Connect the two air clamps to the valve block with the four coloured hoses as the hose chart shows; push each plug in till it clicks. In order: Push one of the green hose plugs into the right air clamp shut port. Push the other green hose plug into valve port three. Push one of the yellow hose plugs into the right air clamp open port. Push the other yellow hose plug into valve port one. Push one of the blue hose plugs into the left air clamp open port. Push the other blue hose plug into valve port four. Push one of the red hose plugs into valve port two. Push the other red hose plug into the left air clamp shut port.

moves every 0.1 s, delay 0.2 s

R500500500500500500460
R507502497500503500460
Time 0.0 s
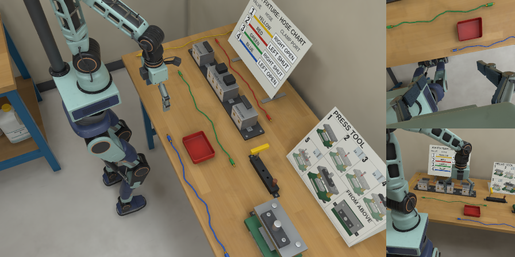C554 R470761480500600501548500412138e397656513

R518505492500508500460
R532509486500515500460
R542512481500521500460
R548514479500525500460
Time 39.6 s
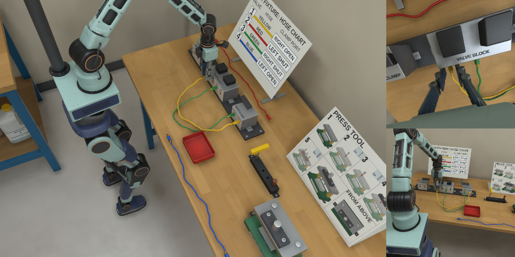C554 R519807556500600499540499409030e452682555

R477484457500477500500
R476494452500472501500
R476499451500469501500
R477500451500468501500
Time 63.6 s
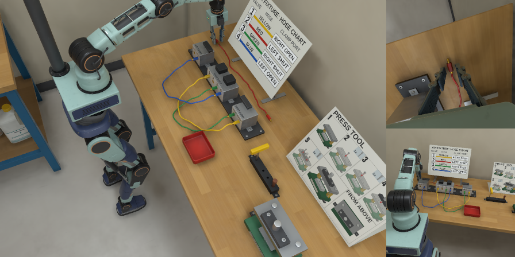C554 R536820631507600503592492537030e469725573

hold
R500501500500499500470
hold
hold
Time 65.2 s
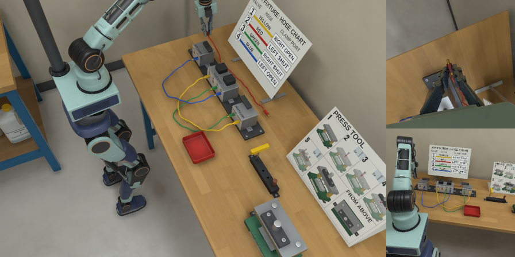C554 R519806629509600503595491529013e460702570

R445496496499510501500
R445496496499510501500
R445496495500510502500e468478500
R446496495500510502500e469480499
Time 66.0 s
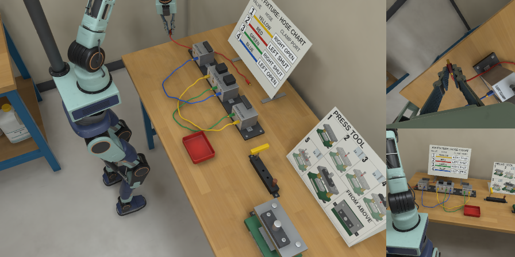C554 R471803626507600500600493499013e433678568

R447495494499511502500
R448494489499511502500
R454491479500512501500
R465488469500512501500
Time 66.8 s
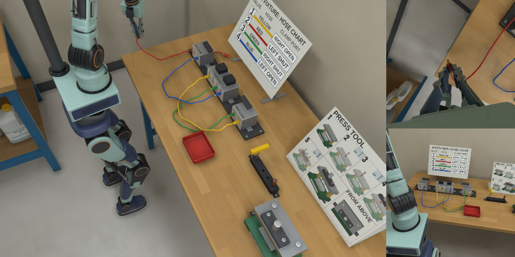C554 R436796611505600499594495467013e411664554

R541490464499512500500
R541490465500512500500
R541490466500511500500
R541491466499511500500
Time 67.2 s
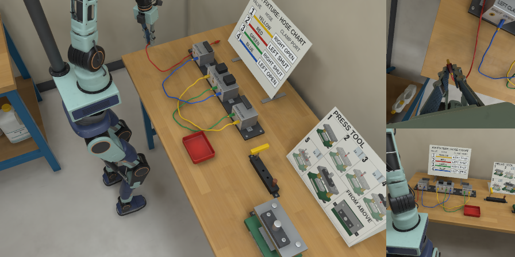C554 R454790592502600499585497448013e413660543

R541491467499511500500
R540491467500511500500
R541490466500511500500
R541490466500511500500
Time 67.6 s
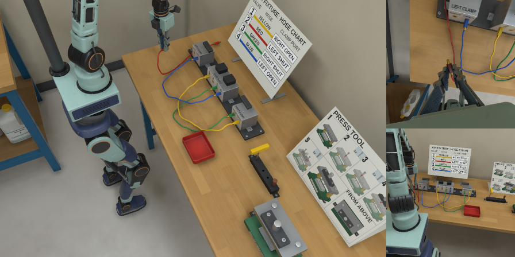C554 R472786577501600499575498434013e417660538

R541491466499510500500
R541491466499510500500
R541492466500510500500
R541495466500510499500
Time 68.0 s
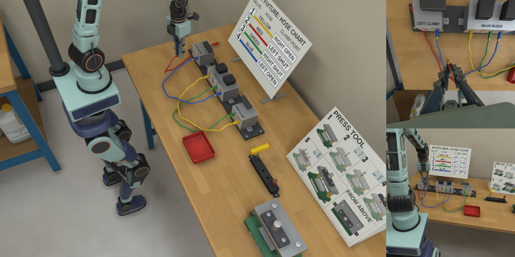C554 R490782562500600499564499423013e423661536

R540506468500509499500e527512508
R537519473500508500500
R530535482500508500500
R520546490500508499500
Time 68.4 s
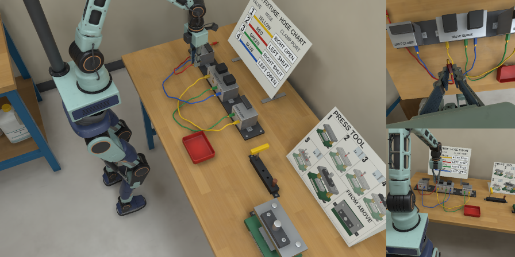C554 R506781549500600500553500415013e433665538

R512549498500506498500
R507546502500505499500
R506535503
R506523505
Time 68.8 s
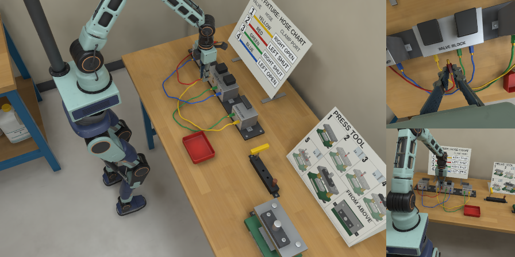C554 R517802544499600500542500409013e449674542

R503510503
R501503501
hold
hold
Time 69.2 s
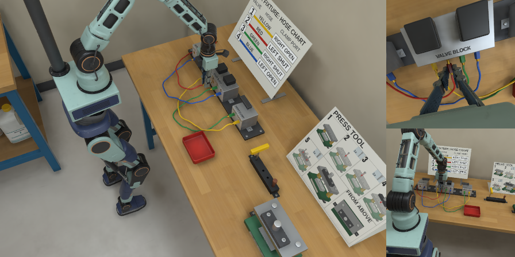C554 R519810545499600500540500409013e455680545

hold
hold
R501499501
R503498502
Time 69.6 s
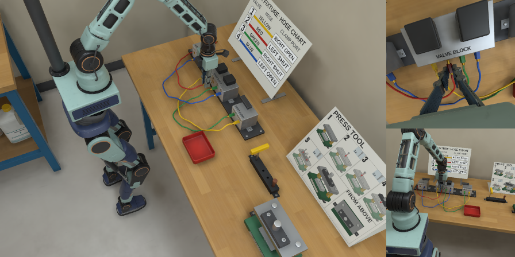C554 R519810545499600500540500409013e455680544

R503499502
R503500502
R503500502
R504500502
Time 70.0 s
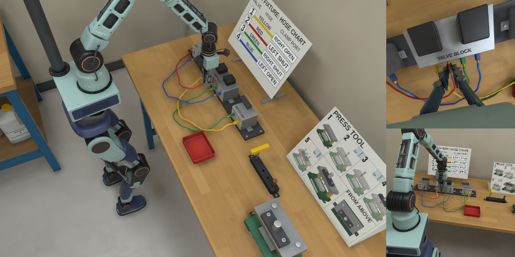C554 R520810545499600500541500409013e456681545

R506500502
R508500503
R509499504
R511499505
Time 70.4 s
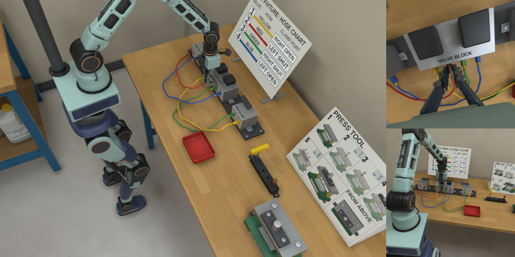C554 R521810546498600499540500409013e457682545

R511499505
R512500505
R512500505
R509500504
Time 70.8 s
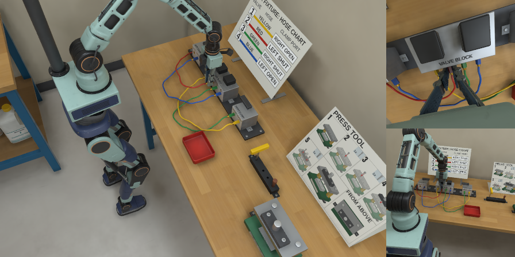C554 R523810547497600499540500409013e458683546

R502500501
R497500498
R496499498
R496499498
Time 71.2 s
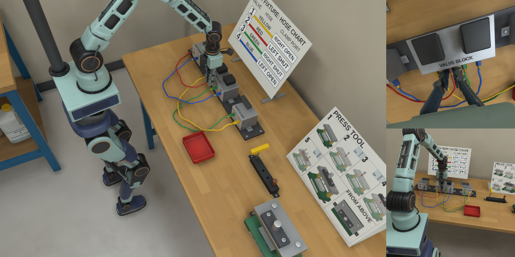C554 R524810547499600500540500409013e458683546

hold
hold
R498499499500500500517
R500499500
hold
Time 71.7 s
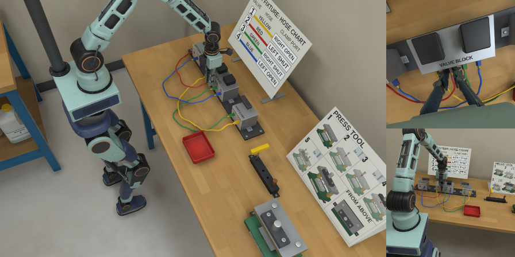C554 R523810547500600500541500409013e457682545

hold
hold
hold
hold
hold
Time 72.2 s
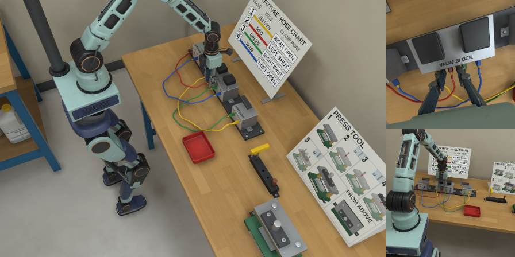C554 R523810547500600500541500409030e457682545

R499488500
R498475499
R496462499
R495455502500499501500
R497456514500498501500
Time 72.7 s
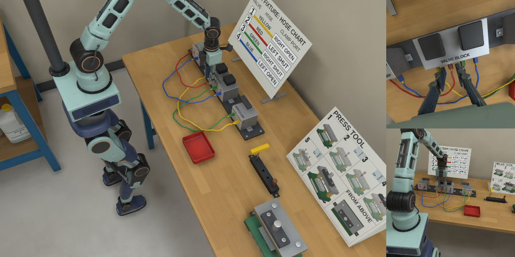C554 R523803547500600500541500409030e455680544

R500462527
R503477539499498501500
R506490548499497500500
R507499551500497500500
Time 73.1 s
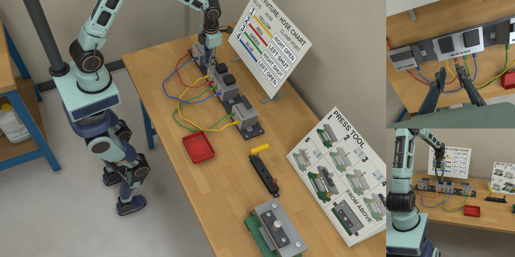C554 R522784555500600500543500410030e446673543

R507501552e507516525
R507501552500498500500
R507501552500497500500
R507500552501497500500
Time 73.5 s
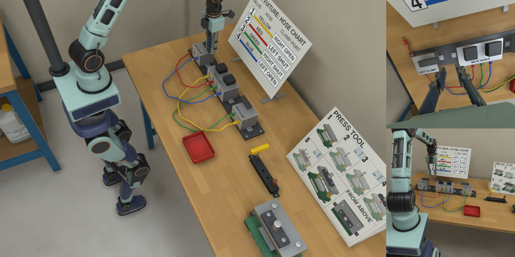C554 R525783577499600499546500411030e448678553

R508500551501497500500
R507501550500497500500
R507502551500497499500
R507506550501497499500
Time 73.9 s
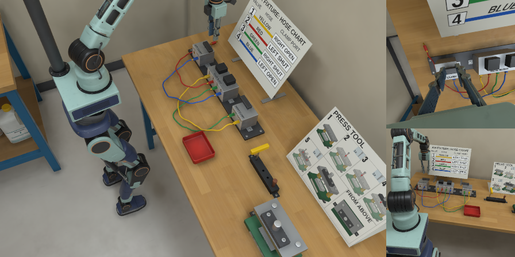C554 R528783597499600499550500413030e452687563

R507513547501498500500
R506526539501498500500
R504538530501497500500
R503544518
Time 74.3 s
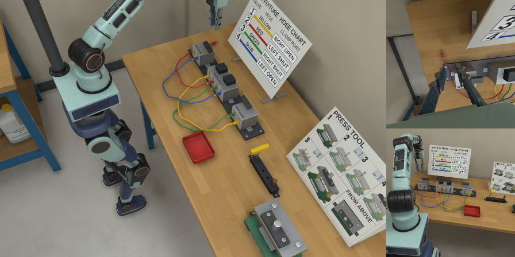C554 R531787621499600499554500416030e458704572

R502546508501498499500
R501537503
R500526501
R500514500
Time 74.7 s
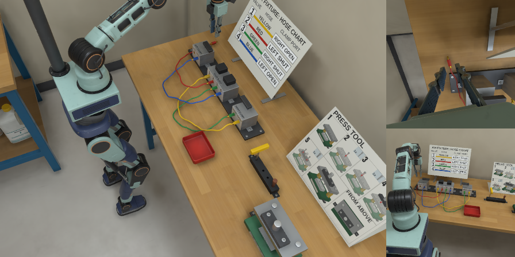C554 R532806628499600499556500417030e463719577

hold
hold
R500499500500499500500
hold
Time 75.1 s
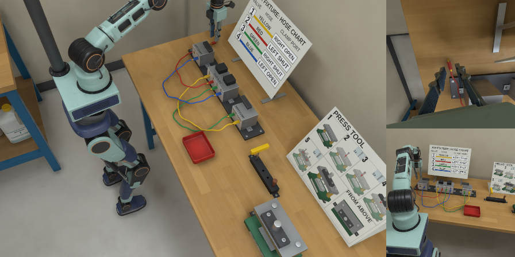C554 R532811628499600499556500417030e463721578

R499505500
R497512500
R496517500
R497518500500499500500
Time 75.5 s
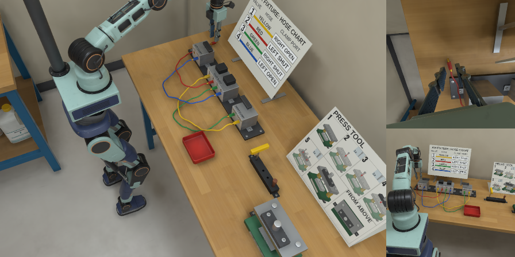C554 R531812628499600499557500418030e463722578

R498516500
R499512500
R499507500
R500503500
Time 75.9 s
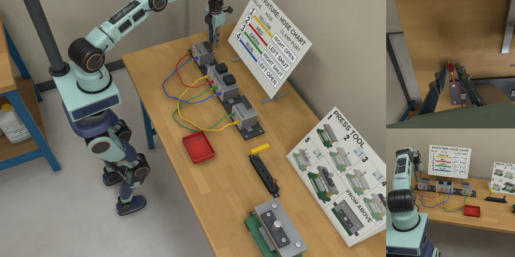C554 R530820628499600499558500418030e463724579

hold
hold
hold
R500500500500500500470
hold
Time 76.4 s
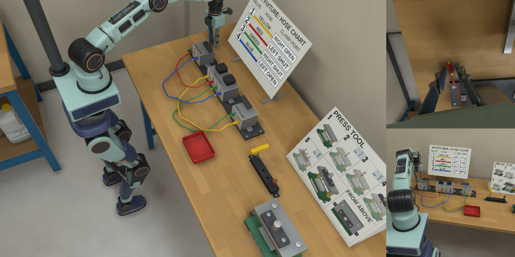C554 R530821628499600499558500418030e463725579

hold
hold
hold
hold
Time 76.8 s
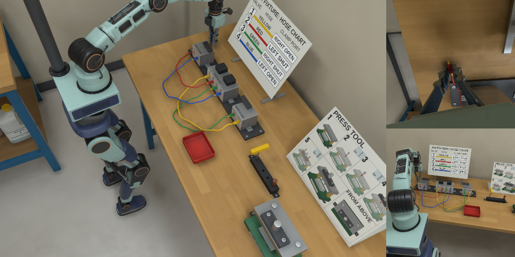C554 R530821628499600499558500418012e463725579

R500492500
R500480500
R500465500
R501452500
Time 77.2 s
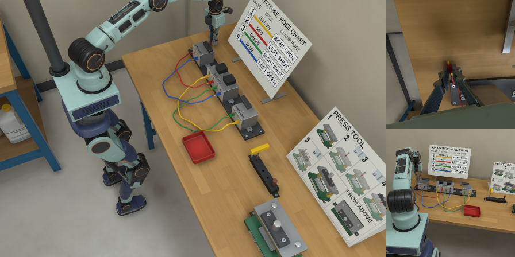C554 R530820628499600499558500418011e463724579

R501445500500501500500
R499444499500502500500
R492450492500503499500
R481459483501504499500e473449491
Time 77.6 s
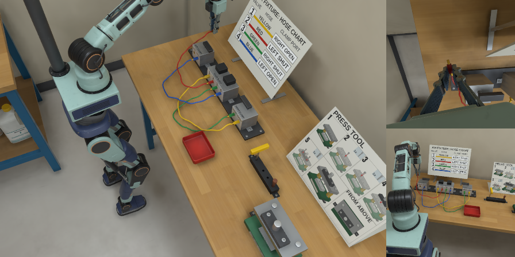C554 R530798628500600500557500418012e461715577

R471471473501504498500
R463485466501504498500
R459496463500504499500
R458500461500505499500
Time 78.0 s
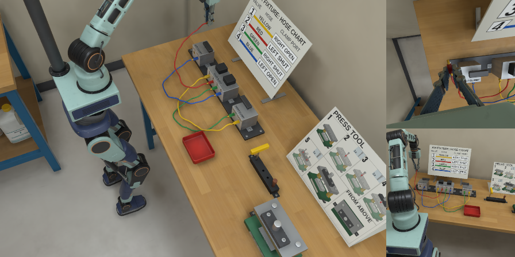C554 R521782620503600502552500415011e450694572

R459504462500505499500
R460509463500504499500
R466521468500504499500
R476536476500504499500
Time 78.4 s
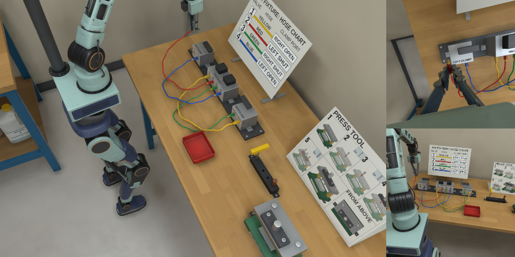C554 R503783603507600504546500411012e433674561

R487547485500503499500
R497550494500503500500
R504542500500502500500
R507530503
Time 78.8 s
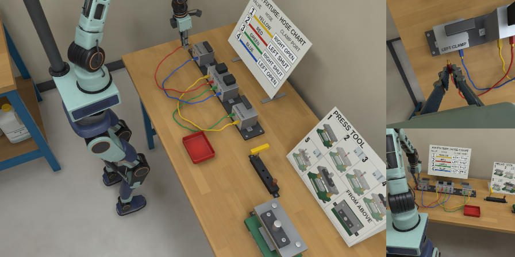C554 R494797594509600504542500409012e430670558

R506516503
R503505501
hold
hold
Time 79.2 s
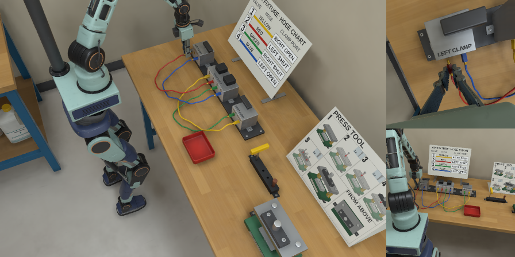C554 R496811595509600504540500408012e436677564

hold
R501501500
R503501501
R504501501
R503500501
R503500502
